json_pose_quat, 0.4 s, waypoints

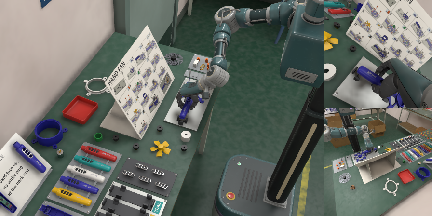R 427 111 801, -1 1 -100, 100 0 -1, 24, tips 14 26 124, 23 65 125, 5 65 125, -10 43 56, -22 42 51. Base. Camera 197 1239 1963, 20 -67 -72, -94 -34 5
{"arm": {"position": [0.427, 0.111, 0.801], "rotation": [0.008, -0.707, -0.707, -0.002], "gripper": 0.024, "thumb": [0.014, 0.026, 0.124], "index": [0.023, 0.065, 0.125], "middle": [0.005, 0.065, 0.125], "ring": [-0.010, 0.043, 0.056], "little": [-0.022, 0.042, 0.051]}, "base": [0.000, 0.000, 0.000]}

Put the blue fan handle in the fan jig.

{"arm": {"position": [0.428, 0.112, 0.785], "rotation": [0.008, -0.707, -0.707, -0.003], "gripper": 0.009, "thumb": [0.017, 0.058, 0.112], "index": [0.021, 0.048, 0.119], "middle": [0.005, 0.049, 0.118], "ring": [-0.011, 0.042, 0.056], "little": [-0.022, 0.041, 0.051]}}
